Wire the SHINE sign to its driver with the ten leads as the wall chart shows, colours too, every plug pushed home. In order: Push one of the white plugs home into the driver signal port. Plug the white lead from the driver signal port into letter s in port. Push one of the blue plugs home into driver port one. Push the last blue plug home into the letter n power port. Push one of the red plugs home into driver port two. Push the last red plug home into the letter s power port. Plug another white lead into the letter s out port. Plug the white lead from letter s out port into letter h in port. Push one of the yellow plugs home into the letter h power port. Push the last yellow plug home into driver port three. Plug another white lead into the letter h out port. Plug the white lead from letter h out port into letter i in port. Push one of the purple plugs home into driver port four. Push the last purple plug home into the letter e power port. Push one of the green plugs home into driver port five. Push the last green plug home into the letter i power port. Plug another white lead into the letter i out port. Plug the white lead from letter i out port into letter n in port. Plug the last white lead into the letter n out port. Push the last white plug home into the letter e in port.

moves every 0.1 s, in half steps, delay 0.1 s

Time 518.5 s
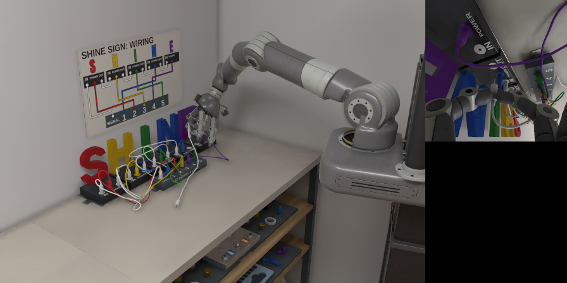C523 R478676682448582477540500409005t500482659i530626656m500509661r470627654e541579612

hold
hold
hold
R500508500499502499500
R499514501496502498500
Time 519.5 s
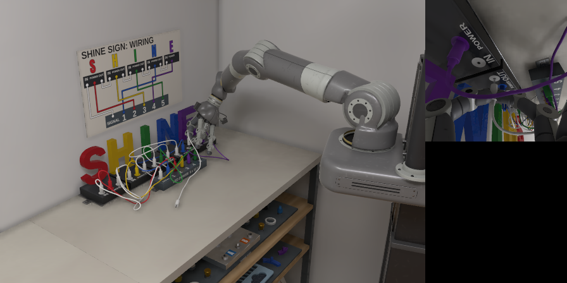C523 R478682682447582477539499408005t500482659i530626656m500510661r470627654e541583613

R500510500
R500512500
R500514500
R499514499
R501516499
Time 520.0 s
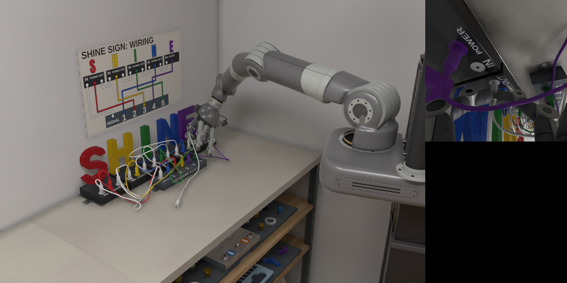C523 R478684682447582477539499408005t500482659i530626656m500510661r470627654e541584613

R500520500
R500522500
hold
hold
R500510500
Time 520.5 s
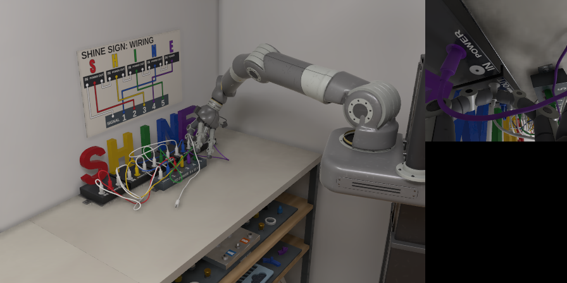C523 R478685682447582477539500408005t500482659i530626656m500510660r470627654e541586614

R500508500
hold
hold
R500512500
R500516500
R501520499
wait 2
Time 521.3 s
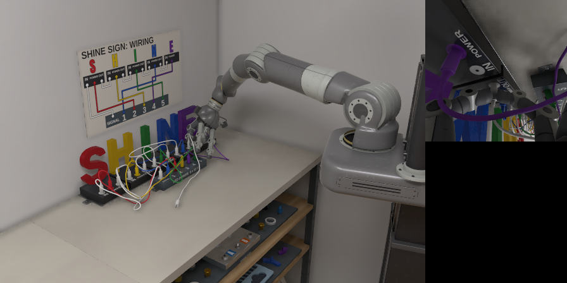C523 R478686682447581477539500408005t500482659i530626656m500510660r470627654e541586614

R500518500
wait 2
R500514500t500497500i500499501m500501497r500497503
R500510500t500493500m500516499
R500506500t500492500m500518499r500496503
R499496499t500493499m500515501r500497503
Rt500498499m500503501
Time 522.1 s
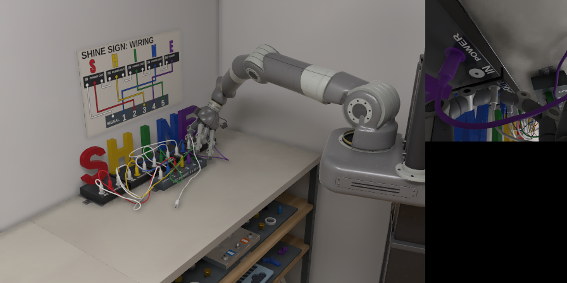C523 R478687682447582477539499408024t500476658i530625657m500523659r470624657e541586614

R501492499m500497501
R507472502t500501500r500500499
R511442501
R516408494500496500500r500502498
R519390485499488499500r500503497e502434482
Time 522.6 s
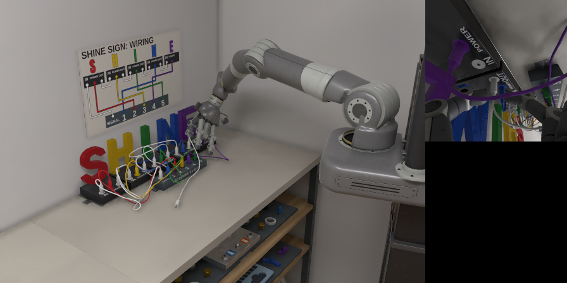C523 R479677682447582477539499408023t500476657i530625657m500522660r470620661e542576612

R520386468497462494500r500503497
R519394453498434491500r500505496
R517408441502418493500
R513422434510410496500r500505496
R503434438518410502500r500504496
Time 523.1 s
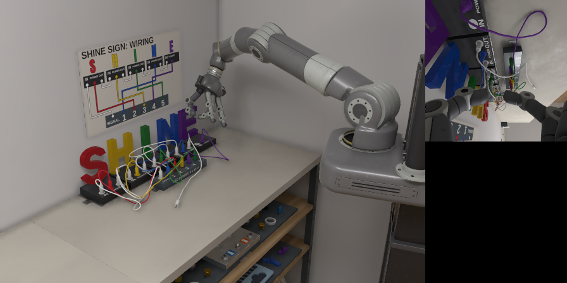C523 R485649670469585457580499439023t500476658i530625657m500522660r470622659e544567610

R494446446522412507500r500502498
R489458453528414513500
R485466454533416519500
R485470451537420526500
R487476450537426529500
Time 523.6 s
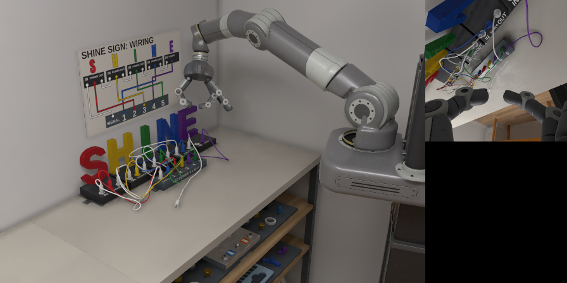C523 R483637656490594467597517518023t500476658i530625657m500522660r470625656e541548594

R492482450537432531500
R494488449537434534500
R495492447538434539500
R497496443536432543500
R498502448532438541500
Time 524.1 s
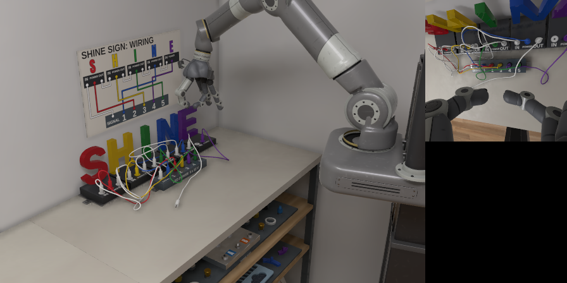C523 R480633642471595489554526580023t500476658i530625657m500522660r470625656e555522577

R499506457525446537500
R498506462521450535500
R498508462518450535500
R499512463516450532500
R497514464514450530500
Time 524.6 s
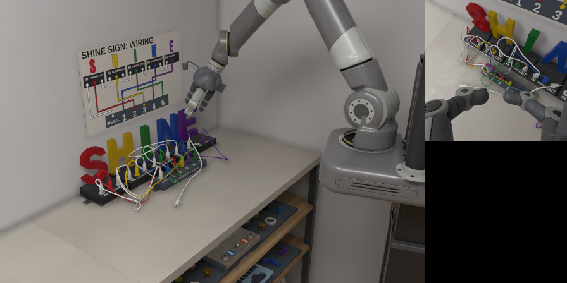C523 R479634629445583487498514599023t500476658i530625657m500522660r470625656e569516581

R495518464513448532500
R493520463508444533500
R493524460507438531500
R489534456506428533500
R487544447504418531500
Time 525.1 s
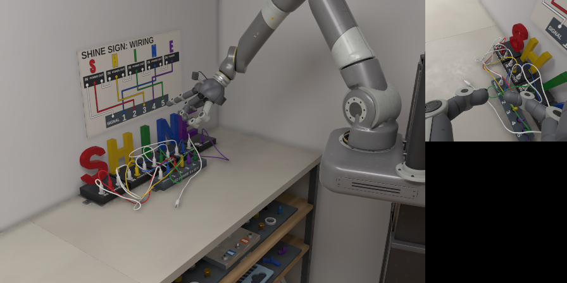C523 R478639617437568462444494583023t500476658i530625657m500522660r470625656e572525598

R486554446499412525500
R483564445496412517500e426618565
R483576448494418508500e394626529
R483588448493426501500e380628496
R487602450496450498500e404616490
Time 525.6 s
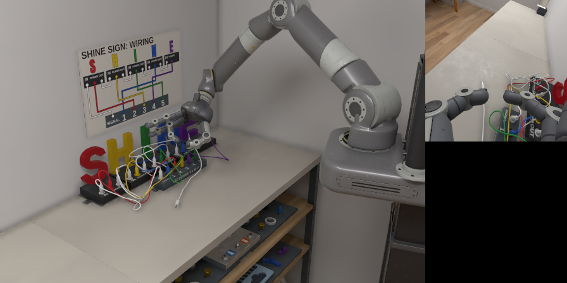C523 R474656602474557422404481518023t500476658i530625657m500522660r470625656e549556610

R492608459499476499500
R498590474499492499500
R499564487
R499536493
hold
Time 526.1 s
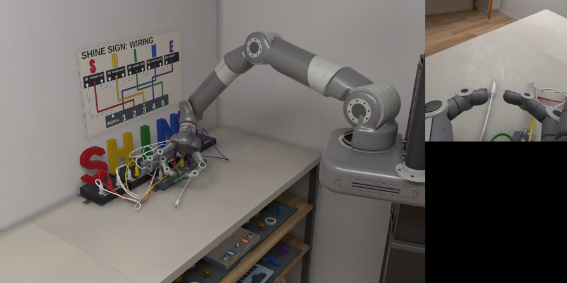C523 R473680593489556418402482501023t500476658i530625657m500522660r470625656e541574610

hold
hold
hold
hold
R497520481501502501500
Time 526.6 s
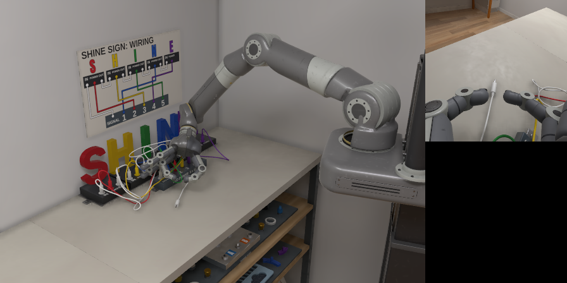C523 R473680593489556418402482501023t500476658i530625657m500522660r470625656e541574610

R493540460503506500500
R492546459501506499500
R494540470500504500500
R497534481
R498528489501502501500
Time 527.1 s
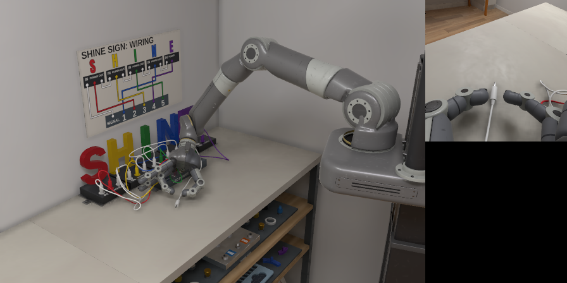C523 R471691585486556419402482505023t500476658i530625657m500522660r470625656e538578609

R499522493
R502516496500502500500
R500510500
R500508500
Rr500499501
